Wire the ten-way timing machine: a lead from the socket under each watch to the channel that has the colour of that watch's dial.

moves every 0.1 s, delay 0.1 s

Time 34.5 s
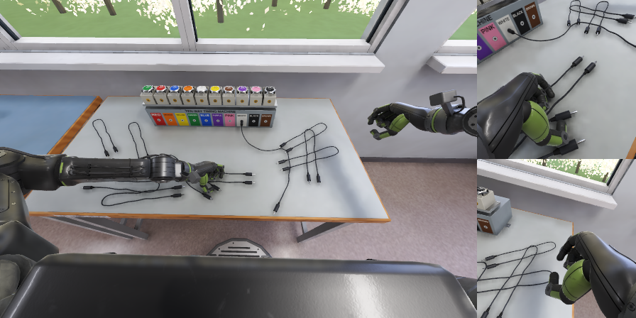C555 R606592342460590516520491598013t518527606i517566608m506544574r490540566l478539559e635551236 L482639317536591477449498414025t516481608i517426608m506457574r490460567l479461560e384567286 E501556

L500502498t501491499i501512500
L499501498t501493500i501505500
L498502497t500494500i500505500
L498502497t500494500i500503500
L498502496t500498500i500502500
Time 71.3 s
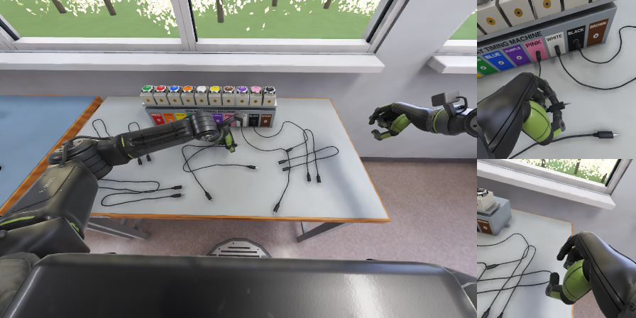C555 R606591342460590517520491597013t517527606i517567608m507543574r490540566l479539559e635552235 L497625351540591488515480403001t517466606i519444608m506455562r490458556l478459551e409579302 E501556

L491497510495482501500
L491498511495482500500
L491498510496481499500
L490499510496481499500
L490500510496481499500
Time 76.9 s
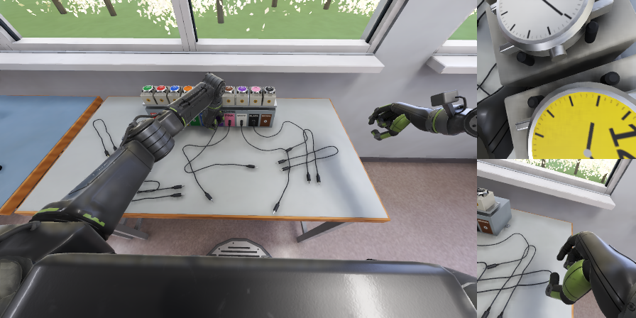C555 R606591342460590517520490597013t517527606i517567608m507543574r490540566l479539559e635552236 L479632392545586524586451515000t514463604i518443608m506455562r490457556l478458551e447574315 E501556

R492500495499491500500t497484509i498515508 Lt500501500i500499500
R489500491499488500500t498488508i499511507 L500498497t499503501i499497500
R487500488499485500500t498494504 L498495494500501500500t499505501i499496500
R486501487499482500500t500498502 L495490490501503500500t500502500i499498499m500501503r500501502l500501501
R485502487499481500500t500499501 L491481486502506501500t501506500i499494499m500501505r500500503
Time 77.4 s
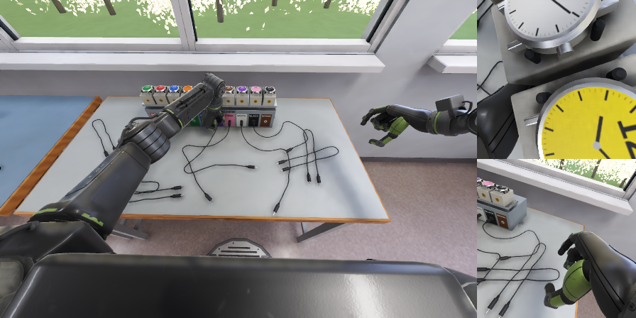C555 R602592338458590508503492600039t514510615i515584616m507543574r490540566l479539559e635552235 L479631389545586525586451514004t514466606i518439609m506455562r490457556l478458551e443576313 E501556

R485504488499481500500 L488472483502509502500t502504500i499494499m500501506r500500504l501502505
R486505489499481500500 L485464482503512503500i499496500m500500506r500501504l501501503
R487507490499481500500 L483459483503515504500t502502501i500499500m500500506r500501504l500501503
R488508491499481500500 L480458485503517505500m500500505r500503504l501502503e469484497
R488509492498481499500 L478460486503517506500m500500504r500502504l501502503e469482495
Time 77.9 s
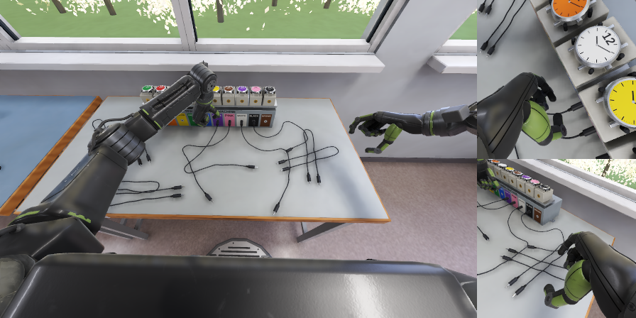C555 R595595332458590492468494594040t515509616i515584617m507543574r490540566l479539559e635550239 L473616381545587521589455496012t516472606i517433608m506456570r490458561l478460555e426575311 E501556

R489510492498481499500 L473463484504518506500
R489511493499482499500 L471467482504518506500r500500502l500500502
R490512493499482499500 L467471480505518506500
R491513493499481499500 L465474479505518505500
R492514494499481500500 L462478477505517505500l500499501
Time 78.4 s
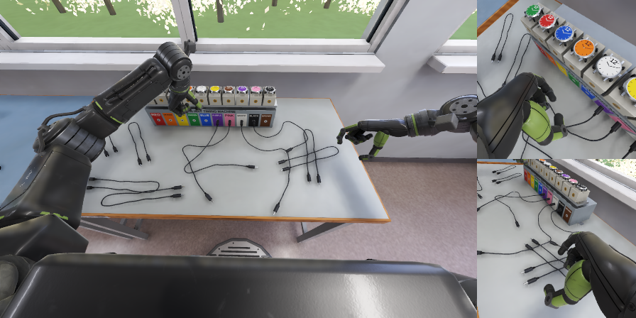C555 R590601328465591476437497578040t515509616i515584617m507543574r490540566l479539559e634548249 L459597373540590514587467463013t517473606i517434608m506456574r490460566l479462559e407567305 E501556

R492516495499481499500e493496526 L461481476506517504500
R493517495500481499500e493496525 L459485476506518504500
R494517496500482499500 L458488477506518504500
R494520496499482499500 L458491477506517503500
R494521497499481499500 L459493477507517503500
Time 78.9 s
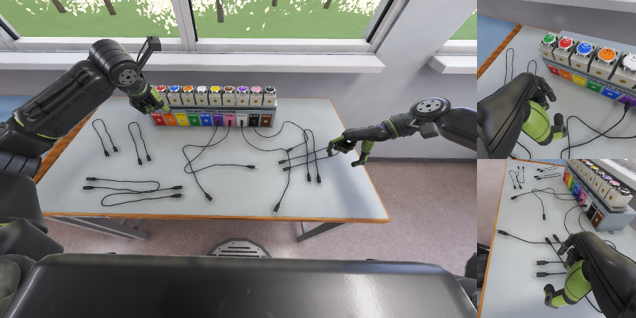C555 R587610325477591464414499552040t515509616i515584617m507543574r490540566l479539559e631547261 L438588361536592512572480434013t517473606i517434608m506456574r490460566l479461560e385563287 E501556

R496523498500481499500 L459496478507518502500
R497524498500483498500 L460498480507518502500
R498525498500486498500 L462501482508518501500
R499523499500489499500 L465502485508518501500
R499518499500494500500e492504513 L468504488508517501500
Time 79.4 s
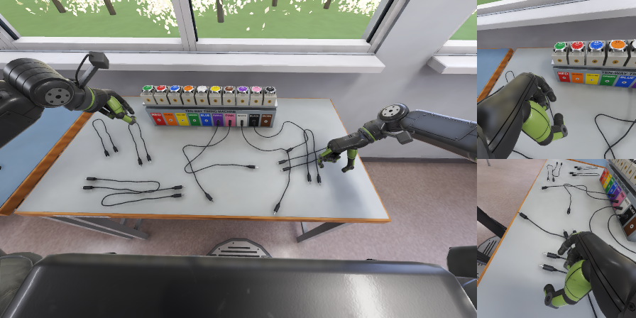C555 R586623324492591458402502522040t515509616i515584617m507543574r490540566l479539559e626551275 L417587350536592512547493412013t517473606i517434608m506456574r490460566l479461560e370556258 E501556

R500513499500497500500 L472505491508517500500
R501506500 L477506494508516499500
R500502499 L481506497507513499500
L487504499505509500500
L493502500503506500500
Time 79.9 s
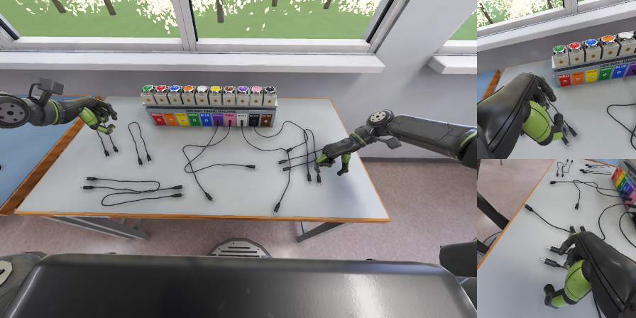C555 R586630324495590458401502516040t515509616i515584617m507543574r490540566l479539559e623553279 L403590347540590514520506402013t517473606i517434608m506456574r490460566l479461560e367547242 E501556

L498501499
L500500499
hold
hold
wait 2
R502499500 L502498499
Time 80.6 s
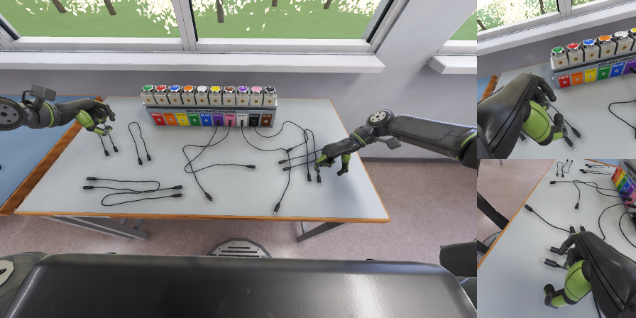C555 R585630324495590458401502516040t515509616i515584617m507543574r490540566l479539559e623553279 L401591347541590514515509402013t517473606i517434608m506456574r490460566l479461560e367547241 E501556

hold
hold
hold
R500500499
R500501498
R500502497
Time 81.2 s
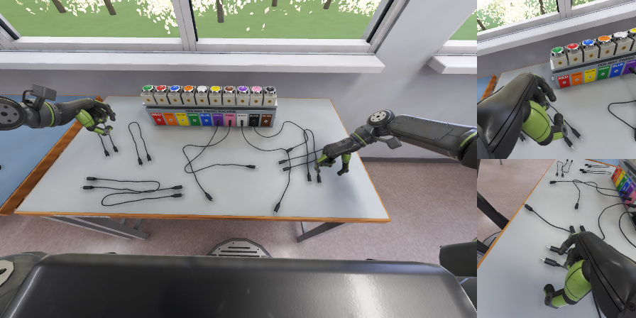C555 R586630324495590458401502516040t515509616i515584617m507543574r490540566l479539559e623553279 L401591347541590514515509402013t517473606i517434608m506456574r490460566l479461560e367547241 E501556

R500503497
R500503497
R500504497
R500504497e501506497
R500504497501500500500e502507496
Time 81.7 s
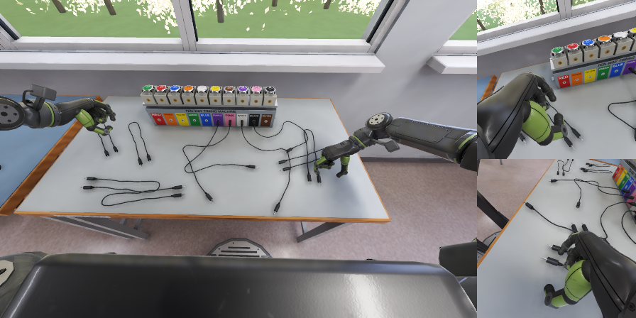C555 R586632323495590458401502516040t515509616i515584617m507543574r490540566l479539559e623554279 L401591347541590514515509402013t517473606i517434608m506456574r490460566l479461560e367547241 E501556

R501504497e501504498
R501504498e500503499
R500504500
R500505500
R500504499
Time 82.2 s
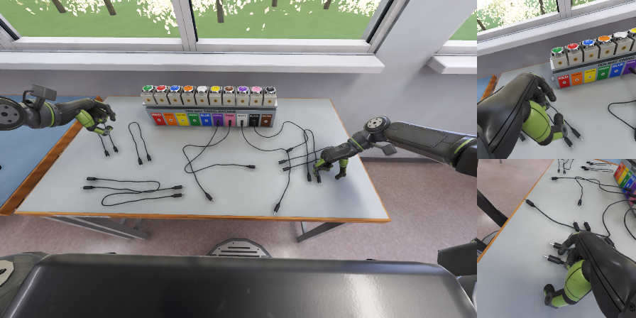C555 R586635323495591458401502516040t515509616i515584617m507543574r490540566l479539559e623557278 L401591347541590514515509402013t517473606i517434608m506456574r490460566l479461560e367547241 E501556

R500504499
R500504499
R500504499
R501504499
R501505499
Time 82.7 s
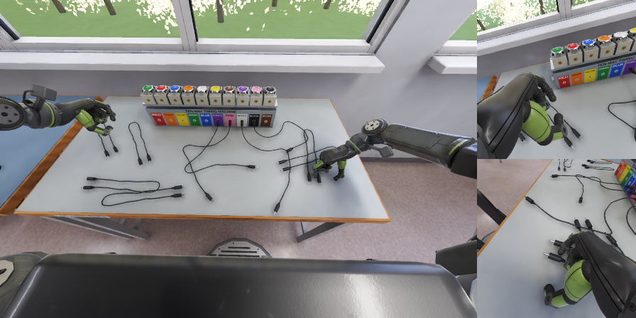C555 R586637323495591458401502516040t515509616i515584617m507543574r490540566l479539559e623558279 L401591347541590514515509402013t517473606i517434608m506456574r490460566l479461560e367547241 E501556

R500504499
R500499499i499501500
Rt500501500
R501499499
hold
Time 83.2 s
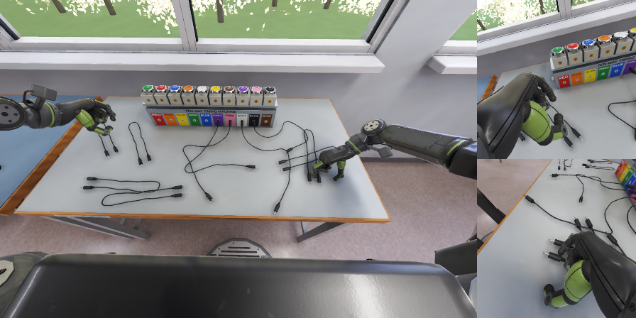C555 R586638323495591458401502516040t515509616i515584616m507543574r490540566l479539559e623558279 L401591347541590514515509402013t517473606i517434608m506456574r490460566l479461560e367547241 E501556

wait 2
R502502498t500505494i501492491
R503504497t502512490i502488491
R502505497t502511492i502489493
R500503497t501509495i501491498
R499502498t501510499i501488500
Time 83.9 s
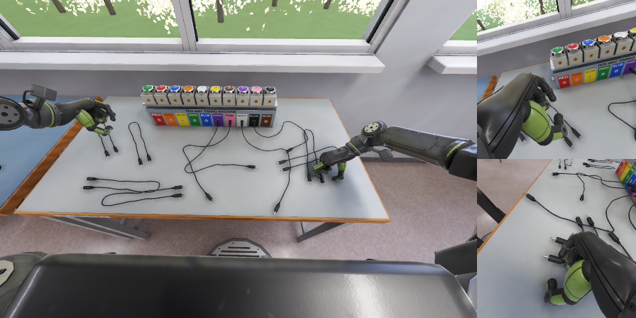C555 R586639322495591458401502516025t517519608i517574608m507543574r490540566l479539559e623559279 L401591347541590514515509402013t517473606i517434608m506456574r490460566l479461560e367547241 E501556

R500502498t501509500i502488500
R499501499i501493500
R498501499t500506500i500495500
R498501499t500505500i500497500
R498501499t499502499i500497499
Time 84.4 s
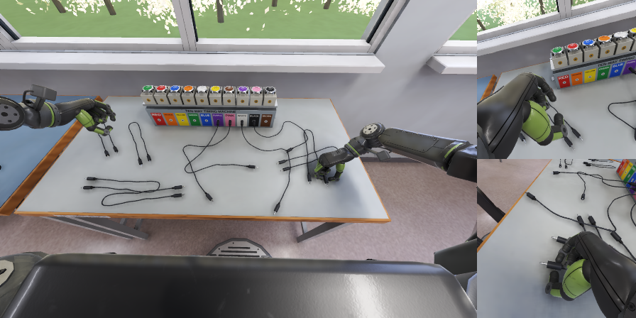C555 R586641322495591458401502516007t518530607i518561608m507543574r490540566l479539559e623560279 L401591347541590514515509402013t517473606i517434608m506456574r490460566l479461560e367547241 E501556

R498501499t500504497i502490496m500500498r500500498l500500498
R498501499t501510493i503485492m500500497r500500497
R498501500t501512493i503485492m500500497l501500497
R498500500t501513493i502486493m500500497r500500497
Rt500512495i502488495m500500497r500500497l501501498
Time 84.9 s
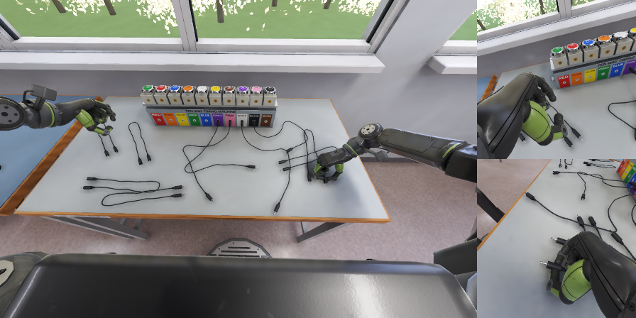C555 R585641322495591458401502516001t519533605i519555606m507544571r490540564l479539557e622560279 L401591347541590514515509402013t517473606i517434608m506456574r490460566l479461560e367547241 E501556

R499500499t500513493i502486493m500500497l500500498
Rt500515491i502485491m500500497r500500497l500500498
Rm500500497l500500498
Rm500500497r500501497l500501498
Rm500500497r500501497l500501498
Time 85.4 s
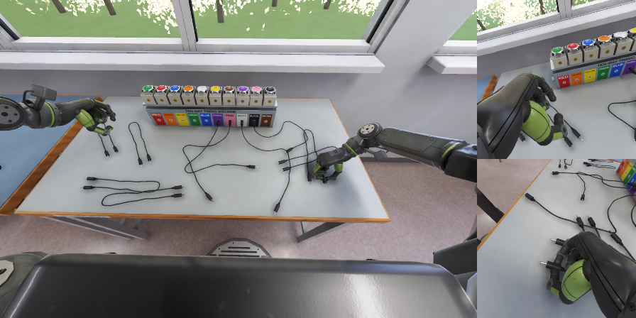C555 R584641322495591459401502516001t519534606i519555607m507544567r490540560l479540554e622560279 L401591347541590514515509402013t517473606i517434608m506456574r490460566l479461560e367547241 E501556

R500500499
R501494499
R501486499500501500500m500501499r500501499l500501499
R500479500500503500500t500513492i502486491
R497476502500505499500t500508495i501490494m500501499l500501499
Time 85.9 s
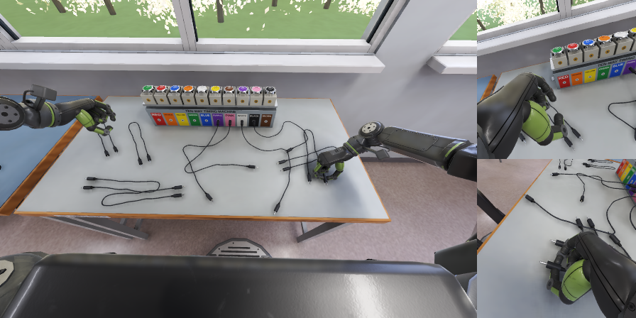C555 R584638322495591459401502516001t519534606i519555608m507544564r490541557l478541552e623559278 L401591347541590514515509402013t517473606i517434608m506456574r490460566l479461560e367547241 E501556

R495478505499509498500t500505496i501492496m500501499r499501499
R493482507499514498500e505490493
R491488509499517497500r499501499e504490494
R490493510499518497500
R490495510499519497500
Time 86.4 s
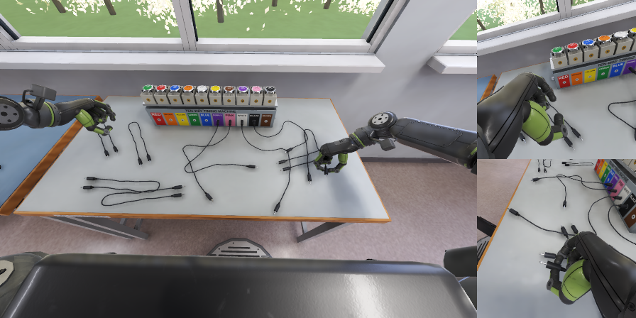C555 R581628326490591459407506536002t519534606i519556608m507545562r490542556l478542551e626553274 L401591347541590514515509402013t517473606i517434608m506456574r490460566l479461560e367547241 E501556

R490496510499520497500
R490496510499520497500
R490496510499519497500
R490496510498519497500
R490496511498519497500e499491501 Le500500499
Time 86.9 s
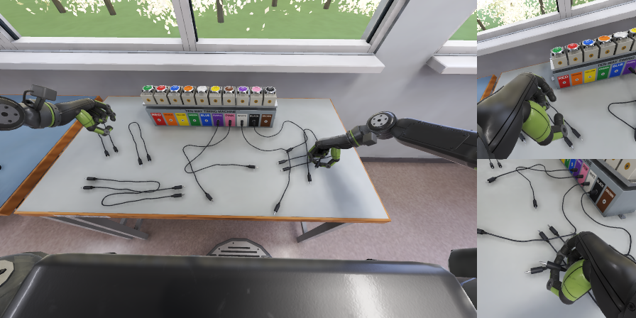C555 R575627332481590462426512566002t519534606i519556608m507545562r489543556l478542551e627551272 L401591347541590514515509402013t517473606i517434608m506456574r490460566l479461560e367547241 E501556

R490497510498519498500e498490503
R490497510498519498500
R489497510498520498500
R489497510498520498500e498497504
R490497510497519498500e498500504
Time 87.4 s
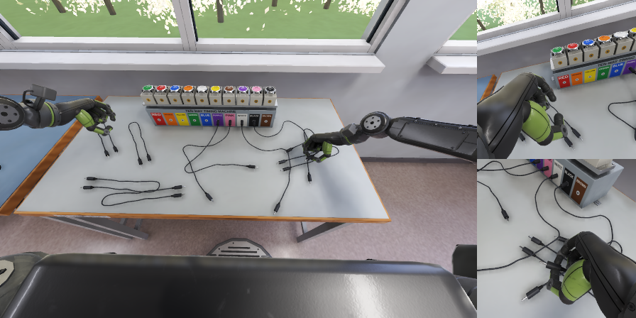C555 R570625337472590466450517585002t519534606i519556608m507545562r489543556l478542551e627547273 L401591347541590514515509402013t517473606i517434608m506456574r490460566l479461560e367547241 E501556

R490498510497520498500e496498507
R490498511497520499500e494496510
R490498510497520499500e494498510
R489498510497520499500e494498510
R489499510497520499500
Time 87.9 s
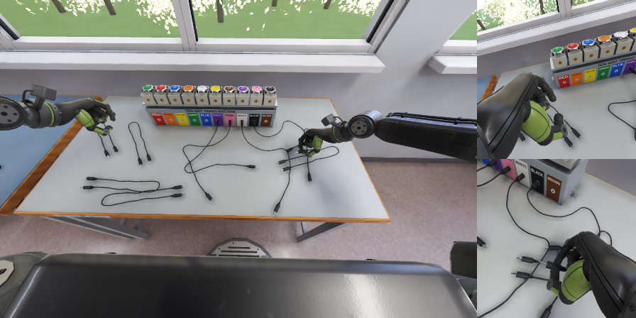C555 R563624344463589474488523596002t519534606i519556608m507545562r489543556l478542551e625545276 L401591347541590514515509402013t517473606i517434608m506456574r490460566l479461560e367547241 E501556

R490499511497519500500
R490499511497519500500
R490499510497520500500
R489499510497520500500
R489500510497520501500
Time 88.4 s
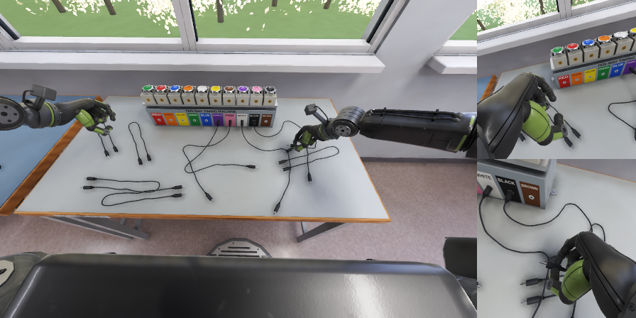C555 R557624351456588483522529593002t519534606i519556608m507545562r489543556l478542551e620544283 L401591347541590514515509402013t517473606i517434608m506456574r490460566l479461560e367547241 E501556

R490500510497520501500e485497517
R490500510497520501500
R489500510497520501500
R489501509497519502500
R490501509497519502500t499505497i501491495r500501500
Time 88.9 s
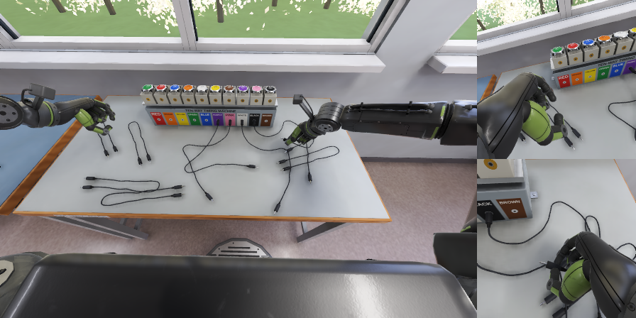C555 R551624357450587495553535577002t519534606i519556608m507545562r489543556l478542551e613543292 L401591347541590514515509402013t517473606i517434608m506456574r490460566l479461560e368547241 E501556

R490502510497520502500
R489501510498520502500
R489502510498519502500
R489502510498519502500e480501515
R489502510498519503500
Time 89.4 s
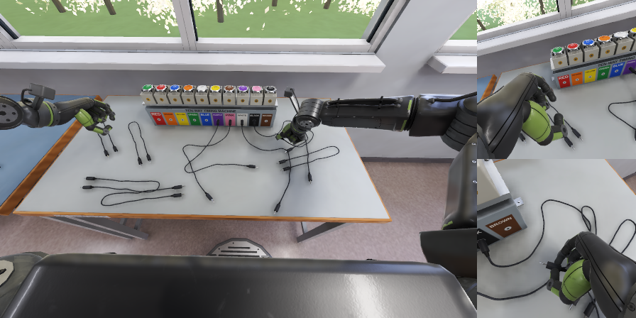C555 R544625363448585509575540552002t518534607i519555608m507545562r490543556l478542551e604545299 L401591347541590514515509402013t517473606i517434608m506456574r490460566l479461560e368547241 E501556

R489502509499520503500
R489503509499520503500
R488501510499519503500
R488503510499519503500
R489503511499518503500e478506511
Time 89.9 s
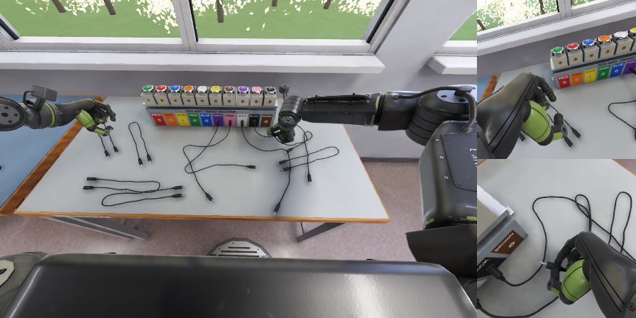C555 R538628370450582526586546521002t518534607i519555608m507545562r490543556l478542551e594548306 L401591347541590514515509402013t517473606i517434608m506456574r490460566l479461560e368547241 E501556

R491504512499515502500e478504510
R493504513500512502500
R496504511500508501500
R499502508501504501500
R501501504
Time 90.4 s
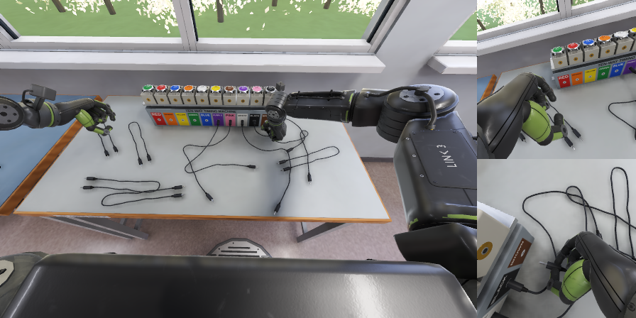C555 R533630377454581537587550498002t518534607i519555608m507545562r490543556l478542551e584551311 L401591347541590514515509402013t517473606i517434608m506456574r490460566l479461560e368547241 E501556

hold
R501499499500500500500
hold
hold
R501499502500502500500
R501499506499503500500
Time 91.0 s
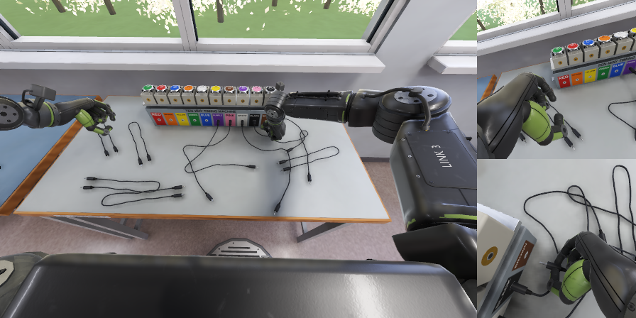C555 R533630378454581538587550498002t518534607i519555608m507545562r490543556l478542551e583552311 L401591347541590514515509402013t517473606i517434608m506456574r490460566l479461560e368547241 E501556

R501499509499505500500
R501499511499505500500
R501499510500504500500
R501500508
R501499506
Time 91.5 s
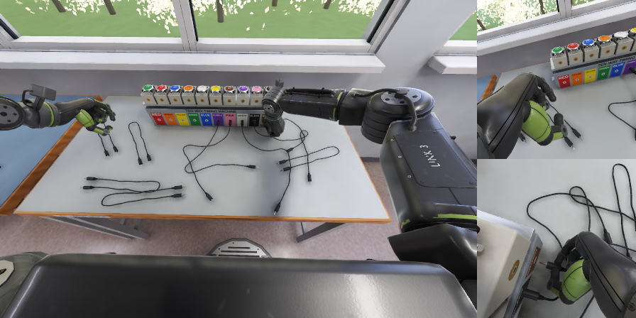C555 R534631383457581540586550490002t518534607i519555608m507545562r490543556l478542551e578554312 L401591347541590514515509402013t517473606i517434608m506456574r490460566l479461560e368547241 E501556

R501499505
R502499504
R501499503
Rt501505497i502490494
Rt501507496i502489493
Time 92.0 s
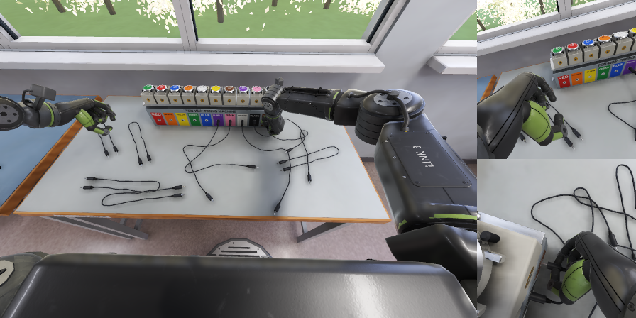C555 R534631386458581540586550490002t518534607i519555608m507545562r490543556l478542551e576555313 L401591347541590514515509402013t517473606i517434608m506456574r490460566l479461560e368547241 E501556

Rt502509495i503487492
Rt501511494i502486491
Rt501515492i500483490
Rt502516490i503482489
hold
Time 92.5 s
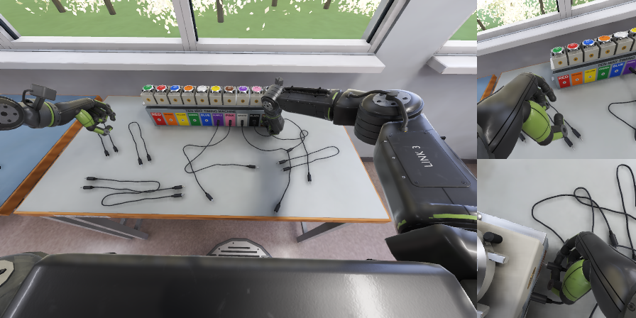C555 R534631387458581540586550490002t517534607i519555608m507545562r490543556l478542551e576555313 L401591347541590514515509402013t517473606i517434608m506456574r490460566l479461560e368547241 E501556

R501499496
R501499493
R502499489t502515492i504484490
R501498487t501510494i503488493r500500499
R501498486t501507496i502491495e504494500
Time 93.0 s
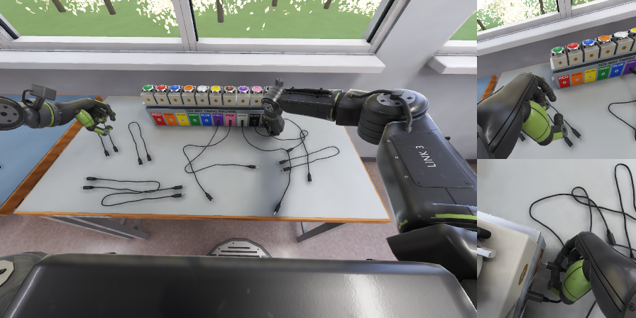C555 R534631384458581540586550490001t518534607i519555608m507545562r490543556l478542551e578554312 L401591347541590514515509402013t517473606i517434608m506456574r490460566l479461560e368547241 E501556

R500498486t500507496
R501499489i502490495
R501499492t500508496
hold
hold
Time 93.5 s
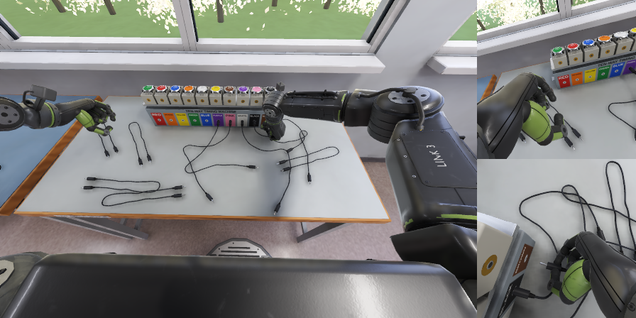C555 R534631379458581540586550490002t517533607i519555609m507545562r490543555l478542551e581552311 L401591347541590514515509402013t517473606i517434608m506456574r490460566l479461560e368547241 E501556

hold
R501499502
R501499505500501500500
R501499509
R501498511499501500500
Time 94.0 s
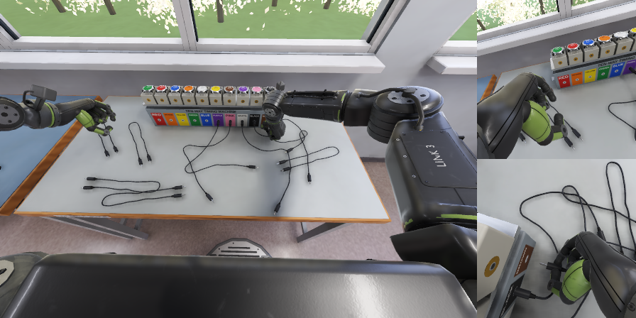C555 R534631380458581540586550490002t517533607i519555609m507545562r490543555l478542551e581553312 L401591347541590514515509402013t517473606i517434608m506456574r490460566l479461560e368547241 E501556

R501498511499501500500
R501499508
R501499506
R501499506
R501499505
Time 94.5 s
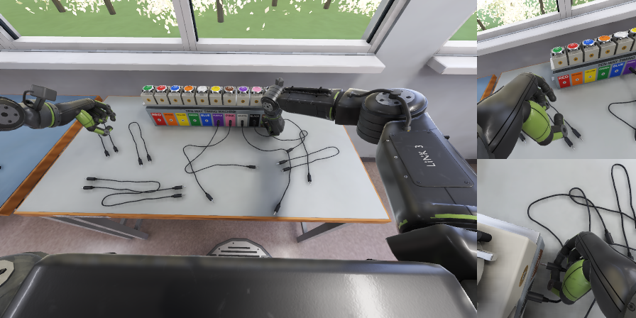C555 R534631385459582540586549488002t517533607i519555609m507545562r490543555l478542551e577554313 L401591347541590514515509402013t517473606i517434608m506456574r490460566l479461560e368547241 E501556

R501499503
Rt501509495i502488493
Rt502511494i503487492
Rt502513493i502485491
Rt502514492i502484490
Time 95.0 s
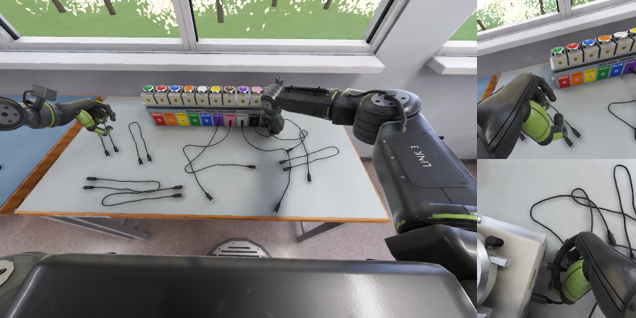C555 R534631387459582540586549488002t517534607i520555609m507545562r490543555l478542551e575555313 L401591347541590514515509402013t517473606i517434608m506456574r490460566l479461560e368547241 E501556

Rt503516491i504483489
R501498501t503520487i504479485r500500501
R500498504500501500500t505526482i506475479
R500498507499503500500t505526481i507474478
R500498507499503500500
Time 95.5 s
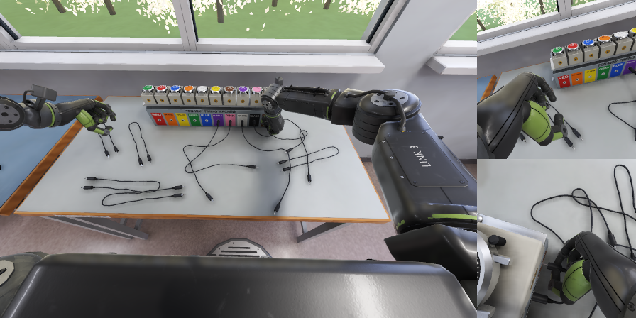C555 R534631387459582540586549488001t517534607i519555609m507545562r490543556l478542551e574555314 L401591347541590514515509402013t517473606i517434608m506456574r490460566l479461560e368547241 E501556

R501498506499503500500r500500499
R502498507
R502499507499502500500t505525482
R502499507500502500500
R502499507
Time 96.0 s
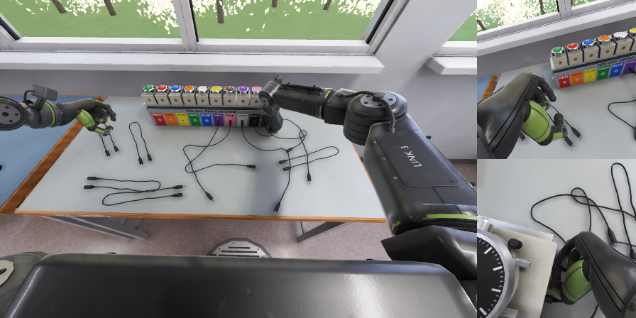C555 R533631389461583540585549482000t516535606i518556609m507545562r490543556l478542551e571557315 L401591347541590514515509402013t517473606i517434608m506456574r490460566l479461560e368547242 E501556

hold
R502498507
hold
hold
R501498506
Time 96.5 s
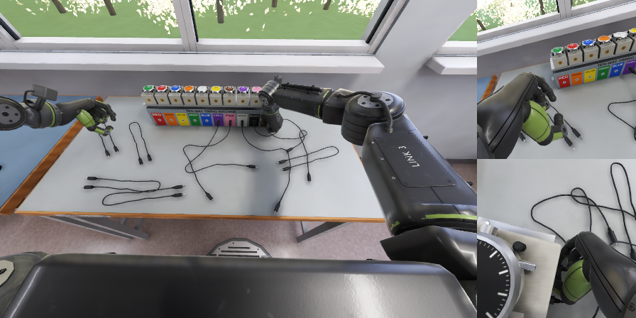C555 R533631390461583540585549482000t515535606i518556609m507545562r490543556l478542551e570557315 L401591347541590514515509402013t517473606i517434608m506456574r490460566l479461560e368547242 E501556

hold
hold
hold
R502498501t503514492i503484491 L507499500
R502498498t500500501i500499500 L515499499
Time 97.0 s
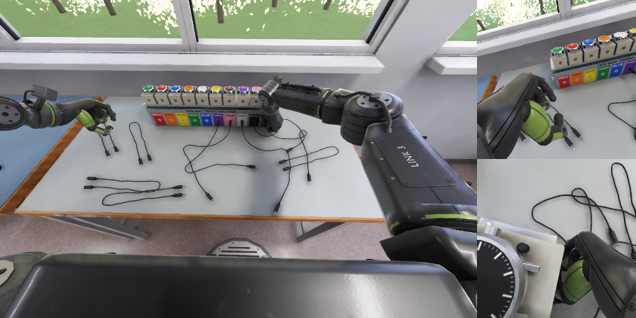C555 R534631390461583540585549482000t515535606i518556609m507545562r490543556l478542551e570557315 L402591347541590514515509402013t517473606i517434608m506456574r490460566l479461560e368547242 E501556

R502498497t500498500i500502500 L527500498500501500500
R501498497t500496501i499504500 L537500496499502500500
R502495494500499500500t500491498i499511498m500499503r500499502l500499501 L547499494499502500500
R504490490501497500500t501498499i500504499m500499505 L553499493500502500500
R509481485501495500500t501496499i499507499m500499506r500498506l501498505 L555501493500502500500
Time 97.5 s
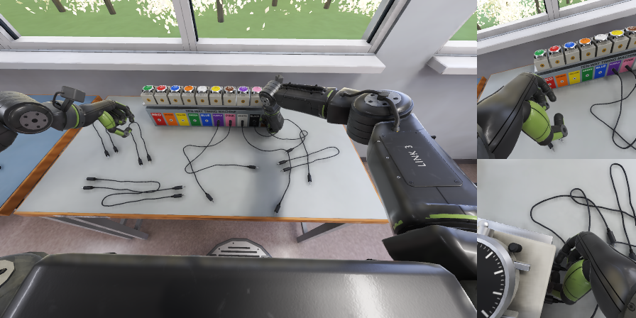C555 R534630387461583540585549483011t515528607i518563609m507545564r490542557l478541551e573556313 L420592345542590512513508401013t517473606i517434608m506456574r490460566l479461560e368550244 E501556

R511472481502491499500t501500500m500500506r500499504l501499504 L556502494499502500500
R514464481502488497500t501499500i499503499m500500506 L556502494499503500500
R516460482501485495500m500499505r500500502l501498503e527473489 L555503495499503500500
R518459484501483494500r500500502e525470487 L555505495499503500500
R521460484502482493500l501499503 L555506494499503500500e521524543
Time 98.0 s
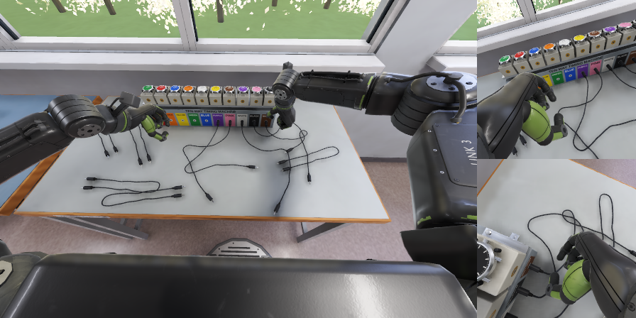C555 R540613378457584534590544502013t517527606i517567608m507544573r490541562l479539556e587545309 L449594342542590509508506401013t517473606i517434608m506456574r490460566l479461560e371561260 E501556

R526464483502482493500m500500501r500500502 L555507494499503500500e526522544
R529467481502482493500r500500502 L555509494499503500500
R532471480503482494500r500500502l500501501 L555511494499503500500
R534475478503482494500r500500502 L554513494499503500500
R536479476503482494500 L552516494499504500500
